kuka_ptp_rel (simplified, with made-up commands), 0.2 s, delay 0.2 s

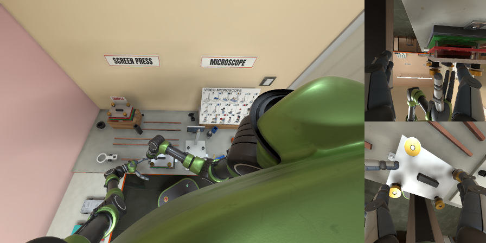R joints -31 -2 90 28 -75 113, 395 -2 114, 1 -17 -99, 6 -98 17, 126, tips 0 -83 142, 12 74 147, -12 74 146. L joints 16 11 39 75 -82 123, 368 100 72, -46 -79 -40, 86 -51 3, 126, tips 0 75 146, 12 -74 147, -12 -74 147. Torso joints 830. Base. Camera 93 -32 1021, 46 -26 -85, -49 -87 0

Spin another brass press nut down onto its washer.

R: PTP_REL {A1 -0.47, A2 -2.06, A3 2.13, A4 -0.12, A5 0.21, A6 0.43}
R: SET_thumb({thumb_x 0.0, thumb_y 3.2, thumb_z 1.6})
L: PTP_REL {A1 0.05, A2 -0.42, A3 0.80, A4 -0.06, A5 -0.13, A6 0.28}
L: GRIP(125.6)
